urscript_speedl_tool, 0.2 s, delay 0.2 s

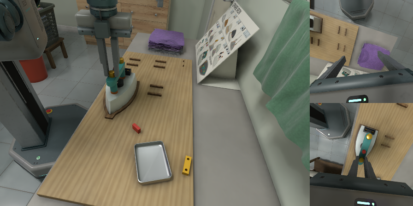R -115 293 449, 0 100 0, 100 0 0, 19. L 17 185 908, 0 100 0, -28 0 96, 128. Base. Camera 448, 4 68 73, 100 -6 0

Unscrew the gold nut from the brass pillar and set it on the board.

speedl(in_tool([-0.004, 0.001, 0.000, 0.00, -0.01, -2.09]), a=5) # right
rq_move(254) # right
speedl(in_tool([0.000, 0.000, 0.000, 0.00, 0.00, 0.00]), a=5) # left
rq_move(0) # left
set_base([0.000, 0.000, 0.00])
